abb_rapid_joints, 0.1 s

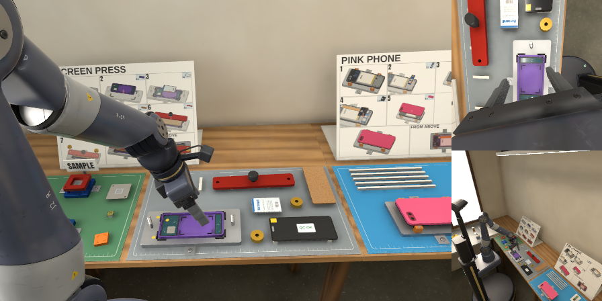R joints 31 13 120 -28 38 74, 307 -220 76, 3 -35 -94, -99 -10 1, 81. Torso joints 422. Base. Camera -196 -207 596, 79 -13 -60, -20 -98 -4
MoveAbsJ [30.6,13.4,119.9,-28.0,37.9,74.4], vmax, fine, tool0;
g_MoveTo 80.6;
Set_torso [422.5];
Set_base [0.0,0.0,0.0];

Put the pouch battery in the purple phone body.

MoveAbsJ [36.7,13.4,118.0,-20.9,35.8,53.9], vmax, fine, tool0;
Set_base [0.1,0.0,0.0];
